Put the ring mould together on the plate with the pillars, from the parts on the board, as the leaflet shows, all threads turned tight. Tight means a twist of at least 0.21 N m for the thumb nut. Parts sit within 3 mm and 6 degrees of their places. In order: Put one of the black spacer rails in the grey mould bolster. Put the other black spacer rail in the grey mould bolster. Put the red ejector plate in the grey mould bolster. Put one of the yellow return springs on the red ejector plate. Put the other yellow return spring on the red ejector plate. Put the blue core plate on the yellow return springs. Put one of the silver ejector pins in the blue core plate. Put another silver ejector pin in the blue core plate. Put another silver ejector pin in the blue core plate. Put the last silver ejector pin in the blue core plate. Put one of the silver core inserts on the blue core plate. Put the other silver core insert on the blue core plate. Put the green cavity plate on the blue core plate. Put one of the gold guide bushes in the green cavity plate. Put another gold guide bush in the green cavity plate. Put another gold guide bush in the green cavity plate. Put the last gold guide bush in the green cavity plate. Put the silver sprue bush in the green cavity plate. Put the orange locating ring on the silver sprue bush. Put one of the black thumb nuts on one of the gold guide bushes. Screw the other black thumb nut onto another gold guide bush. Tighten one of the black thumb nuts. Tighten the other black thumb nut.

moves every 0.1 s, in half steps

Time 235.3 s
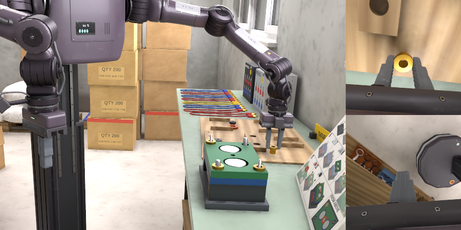C514 R434582445500600500427500568000e365485440 L598608570500600500600500499029e543499601

L489408492
L476410479
L456420451
L436434426
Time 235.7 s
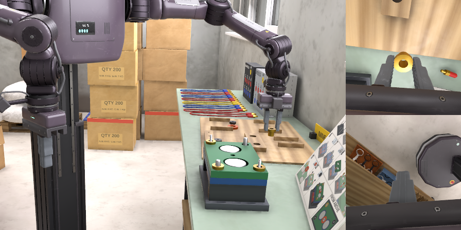C514 R434582445500600500427500568000e365485440 L591590562500600500600500499029e542490609

L423446410
L418456406e505482474
L418464409e507482462
L424470414
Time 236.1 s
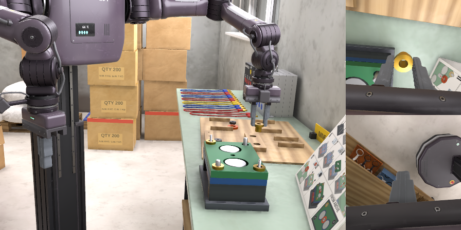C514 R434582445500600500427500568000e365486440 L574581542500600500600500499029e543486605

L433478426
L446484438
L460490458
L474494472
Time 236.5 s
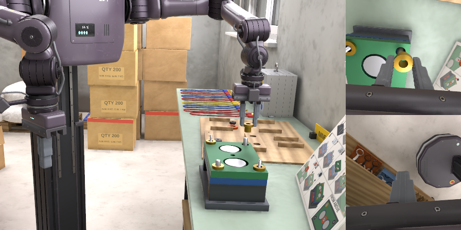C514 R434582445500600500427500568000e364486440 L564579531500600500600500499029e544485597

L487496487
hold
L497498503
hold
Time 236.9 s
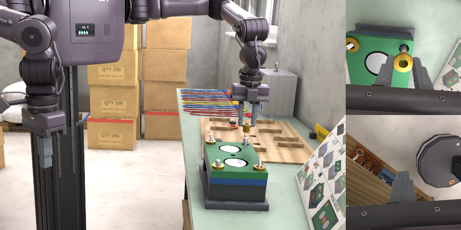C514 R434582445500600500427500568000e364486440 L563578529500600500600500499029e544485596

L499500501
L500512503
L499524504
L499528504
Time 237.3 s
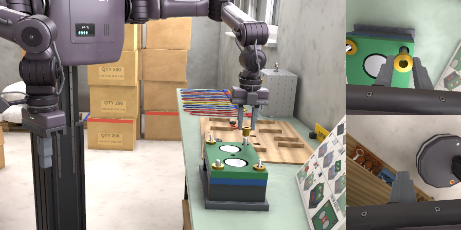C514 R433582445500600500427500568000e364486440 L563582529500600500600500499029e544486596

L500524503
L499524501
L499524501
L499524501
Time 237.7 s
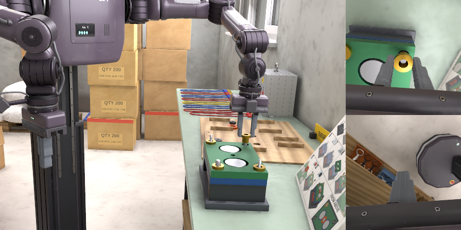C514 R434582445500600500427500568000e364486440 L563588529500600500600500499029e544489595

L497526503e503504486
L499524501e500508486
L497522503e501512487
L497514503e501510490
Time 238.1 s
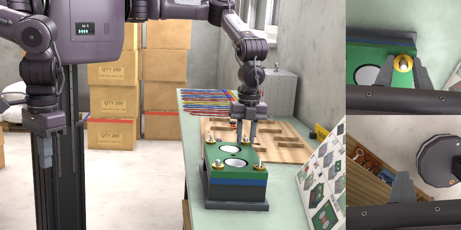C514 R434582445500600500427500568000e365485440 L563593529500600500600500499029e544491593

Le499500493
hold
hold
hold
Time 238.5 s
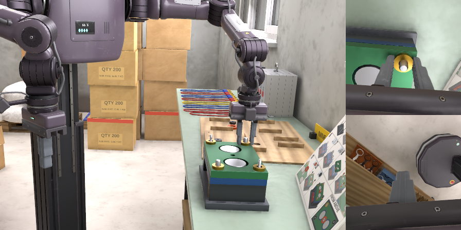C514 R434582445500600500427500568000e365485440 L563593529500600500600500499029e544490593

hold
L499498504500500500515
hold
hold
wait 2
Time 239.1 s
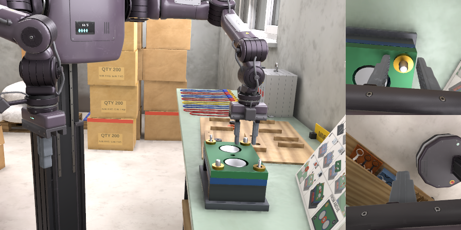C514 R433582445500600500427500568000e365485440 L563593529500600500600500499044e544491593

hold
hold
hold
hold
L499466501
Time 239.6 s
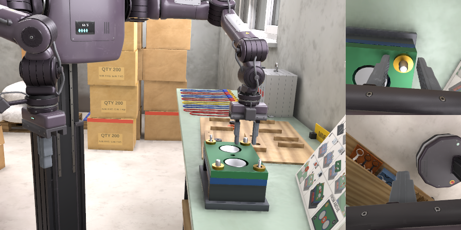C514 R434582445500600500427500568000e365485440 L563593529500600500600500499044e544491593

L496434504
L487434519
L478456540
L465492564
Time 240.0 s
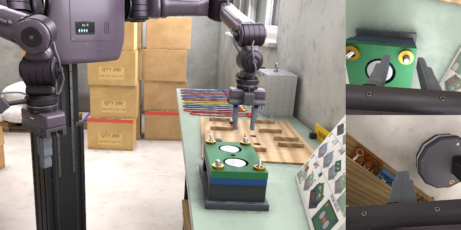C514 R433582445500600500427500568000e365485440 L561582532500600500600500499044e544486601

L457522581
L453544588
L456550585
L456554582
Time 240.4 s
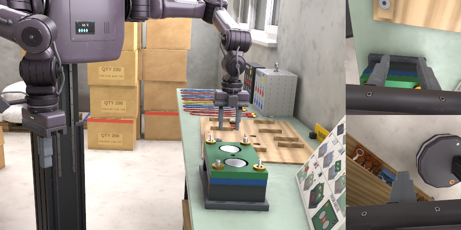C514 R434582445500600500427500568000e365485440 L551589551500600500600500499044e540490618

L457554578
L460552570
L467544560
L476532544
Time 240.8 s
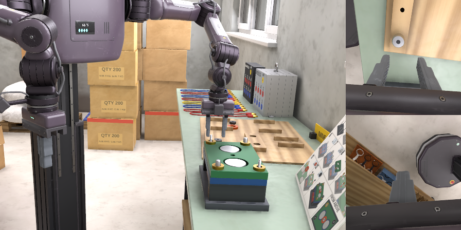C514 R434582445500600500427500568000e365485440 L543600566500600500600500499044e534493629

L483520528
L489510514
hold
hold
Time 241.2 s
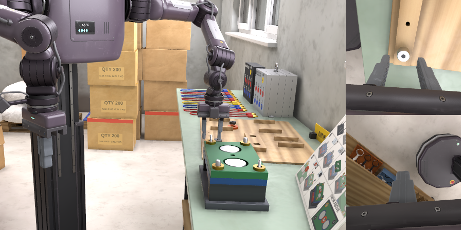C514 R434582445500600500427500568000e365485440 L541603570500600500600500499044e532493632

hold
L500522500
L500544500e518506470
L499542501
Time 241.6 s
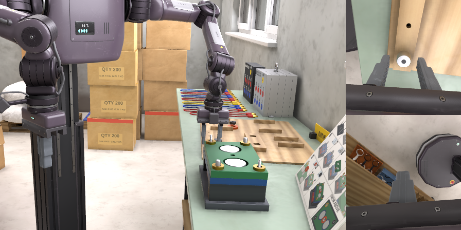C514 R433582445500600500427500568000e365485440 L541610570500600500600500499044e534494629

L500526500
L496514501
L497504503
hold
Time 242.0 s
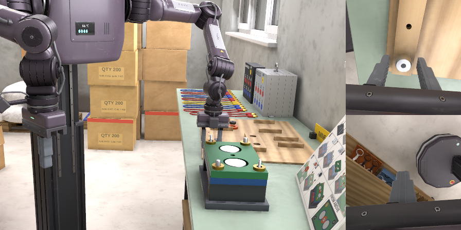C514 R434582445500600500427500568000e365485440 L541612570500600500600500499044e535495627

L499498501500500500471
hold
hold
hold
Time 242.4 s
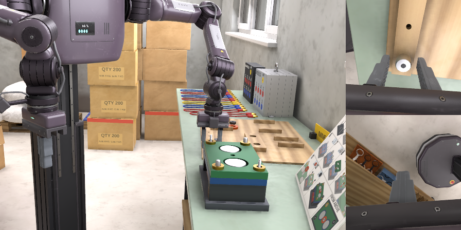C514 R434582445500600500427500568000e365485440 L541612570500600500600500499042e535495627

hold
hold
hold
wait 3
L499462501
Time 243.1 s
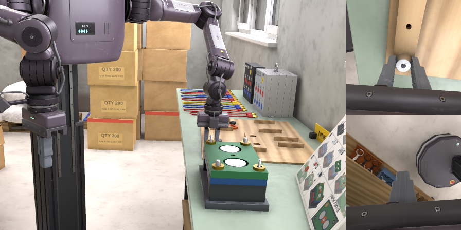C514 R434582445500600500427500568000e365485440 L541612570500600500600500499024e535495627

L499422499
L500402489
L500404475
L505412438
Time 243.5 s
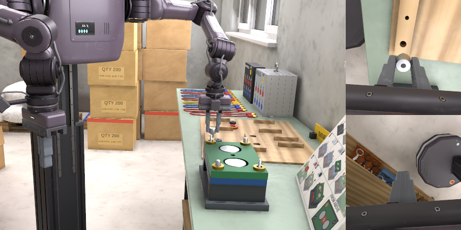C514 R433582445500600500427500568000e365485440 L541594567500600500600500499024e532491633

L512424402
L516438381e551474393
L514452377e544470384
L513462373e533470372
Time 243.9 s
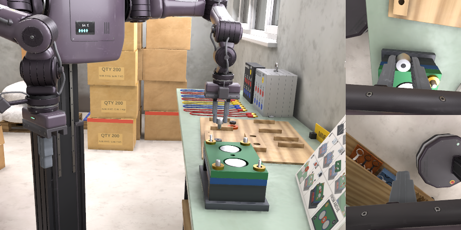C514 R434582445500600500427500568000e365485440 L545580543500600500600500499024e541486612

L511470374499498499500e520468368
L514480374e509478371
L514494380e499494376
L512516402e492508394
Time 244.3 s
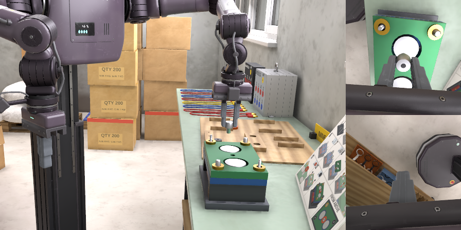C514 R433582445500600500427500568000e365485440 L548576516500600500600500500024e543482585

L509530428
L505536460
L501532487
L500518503
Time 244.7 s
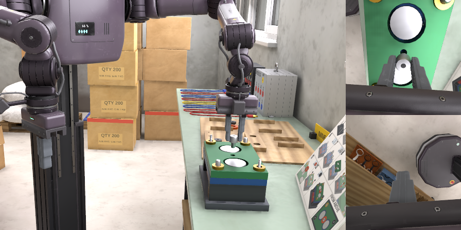C514 R433582445500600500427500568000e365485440 L549583504500600500600500500024e542485573

hold
hold
hold
hold
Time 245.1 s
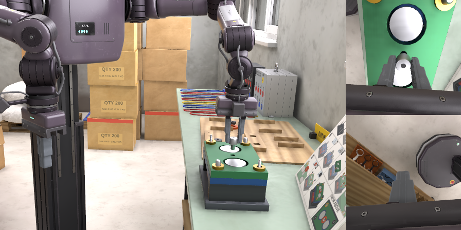C514 R433582445501600500427500568000e365485440 L549584505500600500600500500024e542486573

hold
L501498504
hold
hold
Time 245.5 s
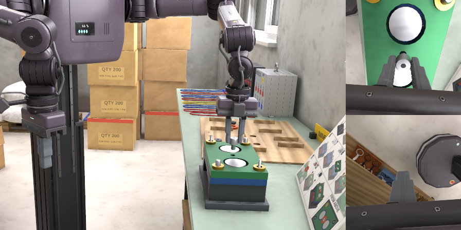C514 R433582445500600500427500568000e365485440 L549584505500600500600500500024e542486573

hold
L499500504
L497504503497500500500
L499508501494500500500
L500508503496500499500
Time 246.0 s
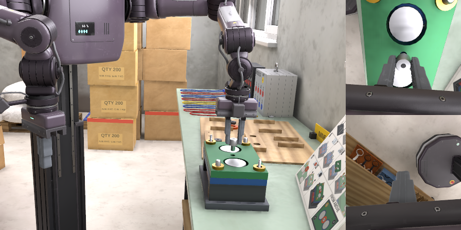C514 R433582445500600500427500568000e365485440 L549585505500600498600500500024e542486574

L500508503496500499500
L497510503
L497510503
L499508501
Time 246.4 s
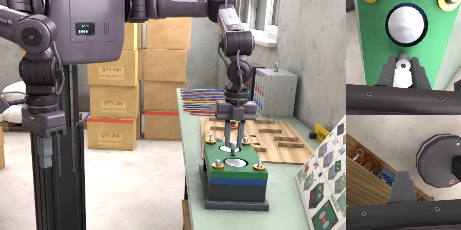C514 R433582445500600500427500568000e365485440 L549588505501600496600499500024e542488575

L499508501
L500510503
L500498503
hold
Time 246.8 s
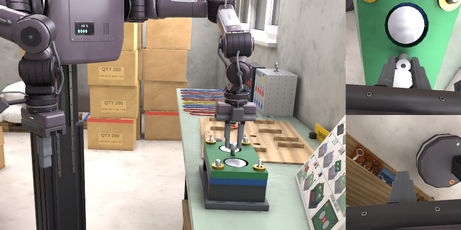C514 R433582445501600500427501568000e365485440 L549588505501600496600499500024e542488575

hold
hold
L497498503
hold
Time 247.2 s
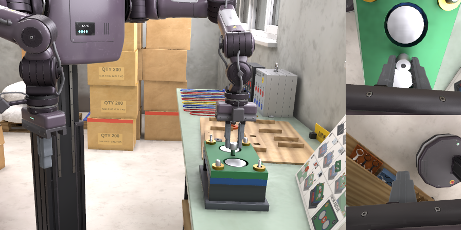C514 R433582445500600500427500568000e365485440 L549588505501600496600499500024e542488575

hold
L499502501
L499504501
L499506501
hold
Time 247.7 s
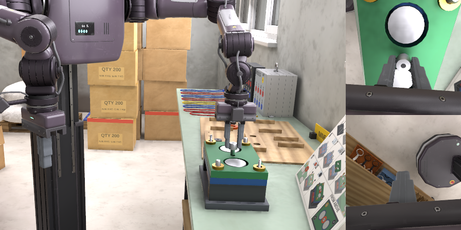C514 R433582445501600500427500568000e365485440 L549588505501600497600499500024e542488575

hold
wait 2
L499506504
hold
L501504501
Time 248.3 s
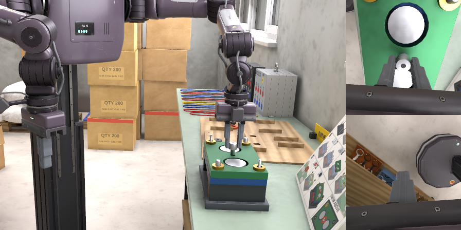C514 R433582445501600500427500568000e365485440 L549588505501600496600499500024e542488575

hold
L500506503
L499506501
L497504500
hold
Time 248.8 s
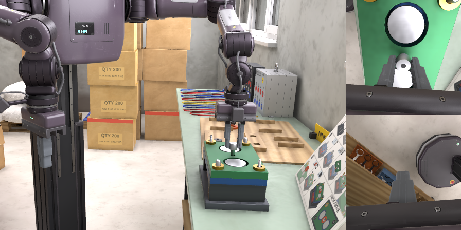C514 R433582445501600500427500568000e365485440 L549588504501600497600499500024e542488574

L497506503
L496506504
L494506506
hold
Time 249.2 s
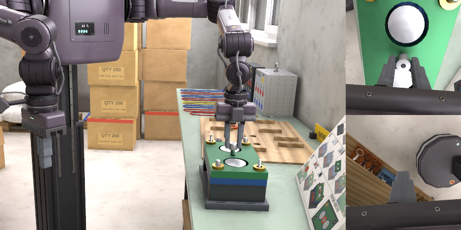C514 R433582445501600500427500568000e365485440 L549588504501600496600499500024e542488575

L494504509
L496506510
L500506508
L503506508
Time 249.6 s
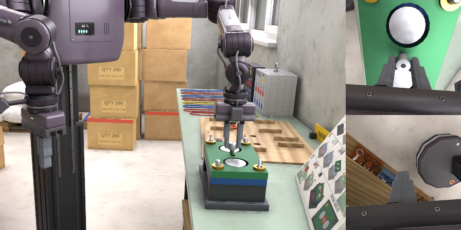C514 R433582445501600500427500568000e365485440 L549588505501600496600499500024e543488576

L506506508
hold
L506506506
L506506503
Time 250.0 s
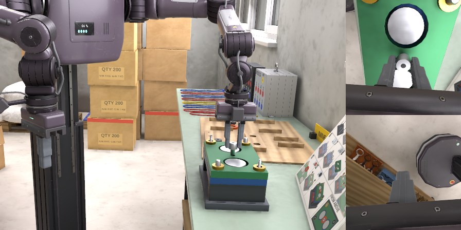C514 R433582445501600500427500568000e365485440 L549588505500600496600500500024e542488576

L504506501
L503506500
L501506499
L500506497
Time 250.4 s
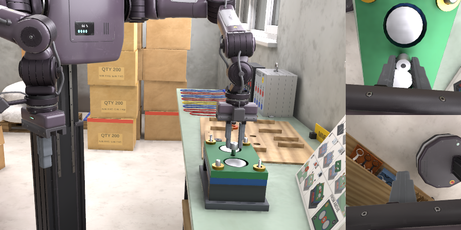C514 R433582445501600500427500568000e365485440 L550588505501600497600499500024e542488575

L497506497
L494506497
L493504499
L492504500
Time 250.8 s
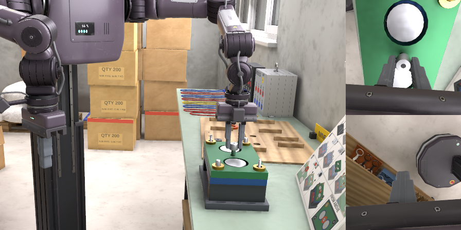C514 R433582445500600500427500568000e365485440 L549588504501600496600499500024e542489574

L499504504
hold
L500502506
L499504504
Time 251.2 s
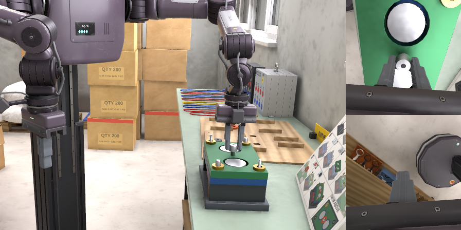C514 R433582445500600500427500568000e365485440 L549589504501600496600499500024e542489574

L500506506
L501506504
L500506503
L499506504
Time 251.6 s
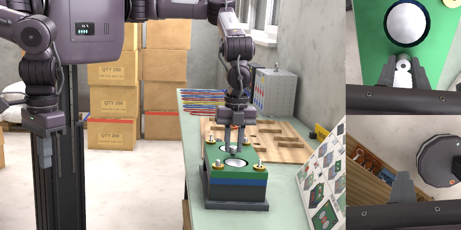C514 R433582445501600500427500568000e365485440 L549591504501600496600499500024e542490574

L500504503
L500504503
L500506503
L499506501
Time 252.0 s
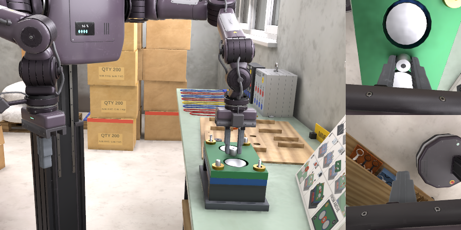C514 R433582445501600500427500568000e365485440 L549592504501600496600499500024e542491573

L499506501499500499500
L499506501
L500508503
hold
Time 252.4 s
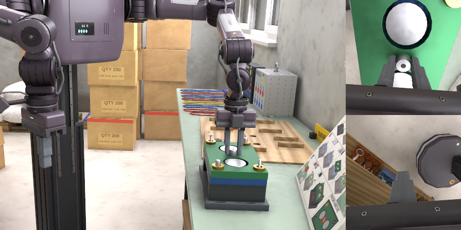C514 R433582445501600500427500568000e365485440 L549592504501600496600499500024e542491573

hold
L500508503501502501500
L499506504
hold
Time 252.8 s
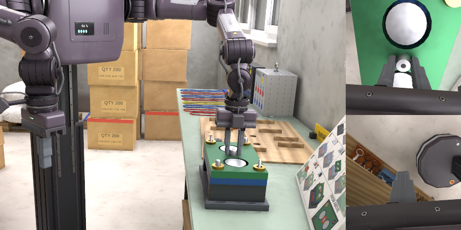C514 R433582445501600500427500568000e365485440 L549593504500600497600500499024e542491573

L500498503500500500500
hold
hold
hold
hold
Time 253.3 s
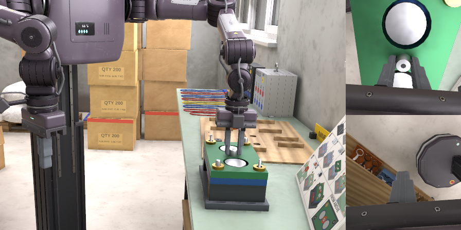C514 R433582445500600500427500568000e365485440 L549593504500600497600500499024e542491573

L500500503500500500513
hold
hold
hold
hold
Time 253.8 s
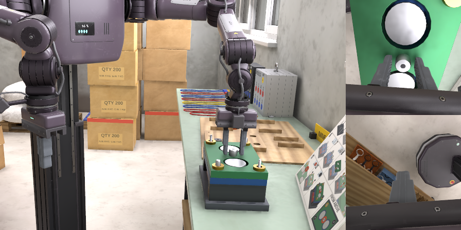C514 R433582445501600500427500568000e365485440 L549593504500600497600500499037e542491573

hold
hold
hold
L499466501
L499436507500500500529
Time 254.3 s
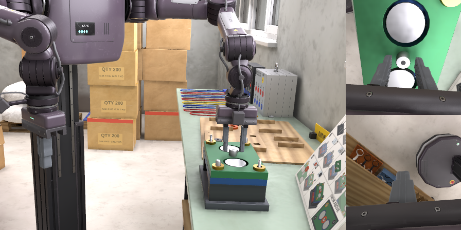C514 R434582445500600500427500568000e365485440 L549588503500600497600500499037e542490573

L503436528
L506454557
L514478589
L520496614e505492600
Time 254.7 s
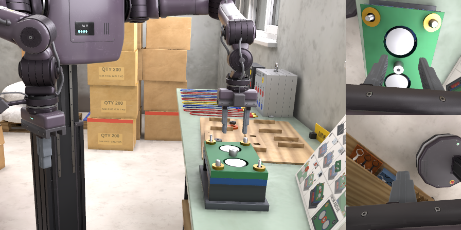C514 R433582445501600500427500568000e365485440 L552580518500600497600500499057e544485586

L520510629e497498603
L518514627
L517516623
L517516623503500500500
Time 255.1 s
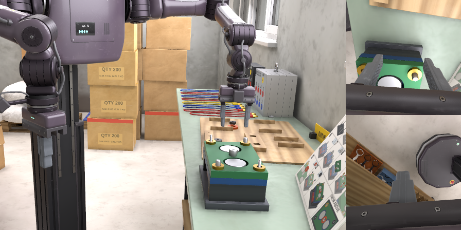C514 R434582445500600500427500568000e365485440 L555583542500600497600500499066e541486611

L517518623
L518520621
L517522623
L518522624
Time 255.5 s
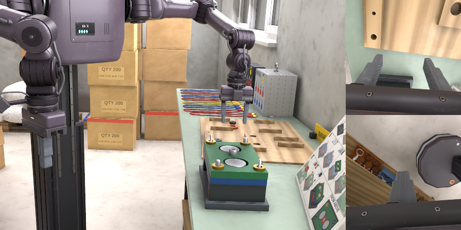C514 R434582445500600500427500568000e365485440 L560588572500600498600500499066e532489633

L518522624
L518522621
L517522620503500500500
L517522620
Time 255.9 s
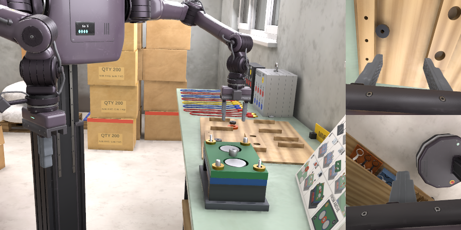C514 R434582445500600500427500568000e365485440 L564593595500600498600500499066e520492647

L517524620e456512533
L517524623
L517524620
L515526621
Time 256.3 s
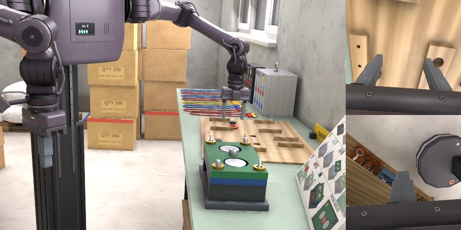C514 R434582445500600500427500568000e365486440 L569599626500600498600500499066e511494654

L517524614501500499500
L515522607e500502500
L514518592
L511514575501500499500
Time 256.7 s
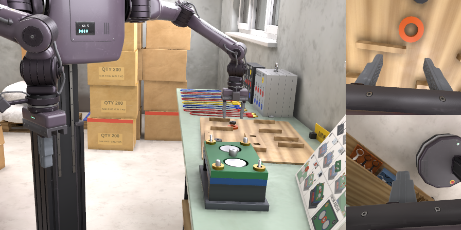C514 R434582445500600500427500568000e365485440 L573604648500600499600500499066e510493654

L505510555
L503504534
L500500517
hold
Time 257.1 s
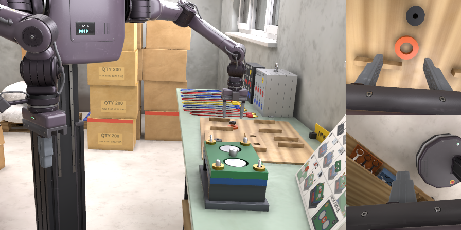C514 R434582445500600500427500568000e365485440 L574605654500600499600500499066e512493653

hold
hold
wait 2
L496498496
hold
